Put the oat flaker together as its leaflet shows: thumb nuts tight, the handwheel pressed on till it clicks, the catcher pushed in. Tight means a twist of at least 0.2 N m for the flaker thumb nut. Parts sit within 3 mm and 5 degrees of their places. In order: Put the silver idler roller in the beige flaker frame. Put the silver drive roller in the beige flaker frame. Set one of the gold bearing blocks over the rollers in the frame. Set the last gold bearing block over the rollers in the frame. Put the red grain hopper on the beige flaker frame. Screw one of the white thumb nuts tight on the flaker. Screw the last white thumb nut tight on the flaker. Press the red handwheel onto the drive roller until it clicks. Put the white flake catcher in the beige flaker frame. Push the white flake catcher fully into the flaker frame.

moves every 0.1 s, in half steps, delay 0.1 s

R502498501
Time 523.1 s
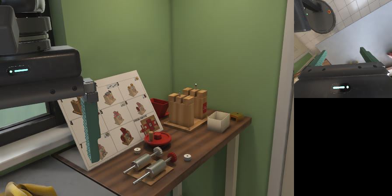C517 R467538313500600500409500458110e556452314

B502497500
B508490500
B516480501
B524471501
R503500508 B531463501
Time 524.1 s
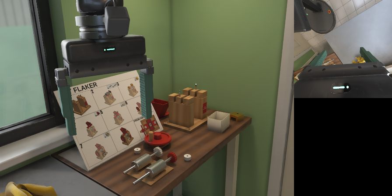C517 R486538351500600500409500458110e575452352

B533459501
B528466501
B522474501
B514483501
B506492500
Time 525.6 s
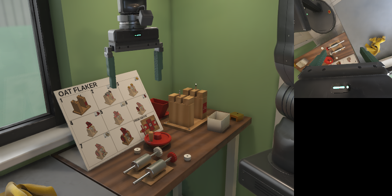C517 R490538415500600500410500456110e579452416

B547484501
B538487501
B527491501
B515495500
hold
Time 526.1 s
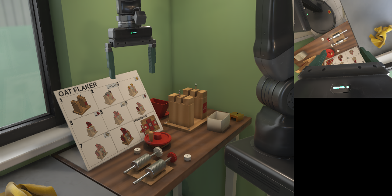C517 R488538433500600500410500456110e576453434

hold
hold
hold
hold
hold
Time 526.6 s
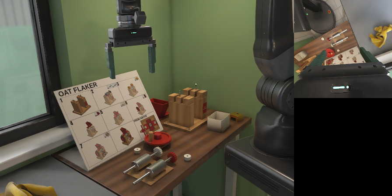C517 R488538433500600500410500456110e576453436

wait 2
R502506501e500506500
R502516501e500518500
R502528501e500532500
R502540501e500540500
R504550502e498542499
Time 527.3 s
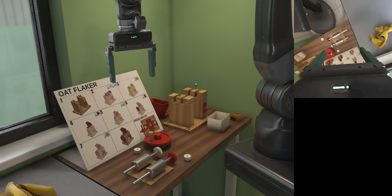C517 R488543433500600500410500456110e576459435

R503548503e498542499
R501544503e498542499
R502542501e498542499
R502540501e500542500
R502538501e500542500
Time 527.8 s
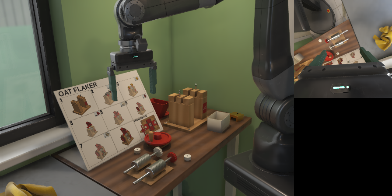C517 R488557433500600500410500456110e576470435

R502538501e500542500
R502540501e500542500
R502540501e500542500
R502540501e500542500
R502540501e498542499
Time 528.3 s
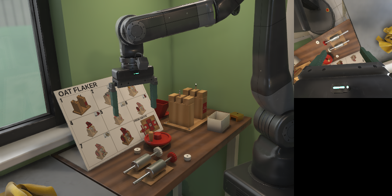C517 R488568433500600500410500456110e576482435

R501536503e500540500
R501526503e502538501
R502512501e502524501
hold
hold
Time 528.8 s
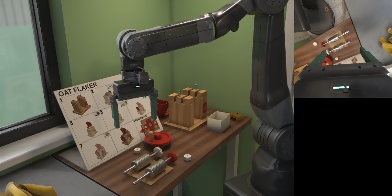C517 R488575433500600500410500456110e576489436

hold
hold
R503508510500514500460
R504520517500532500460
R505530526500550500460
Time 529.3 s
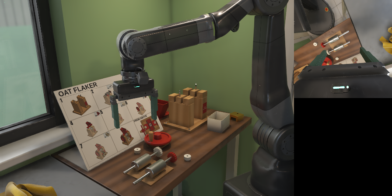C517 R488575434500600500408500460110e576489436

R504538532500566500500
R506544537500574500460
R507546540499576502474
R507546540501576503500
R506546537502574501500
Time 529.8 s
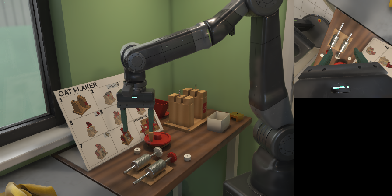C517 R489588444500600500404500527054e572490438

R505546530500562500500
R504544523500546500500
R503546514500526500500
R502544505500512500500
R504528502
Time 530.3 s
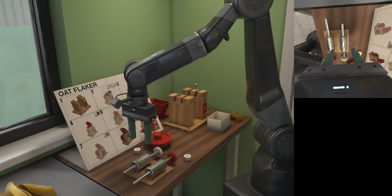C517 R490599450500600500424500565054e567491439

hold
hold
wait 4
R502498501
hold
hold
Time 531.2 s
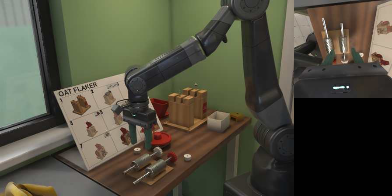C517 R490603450501600500425500566054e565492438

hold
R501526503501500503500
R499554502
R500568500
R500566500
R502550501
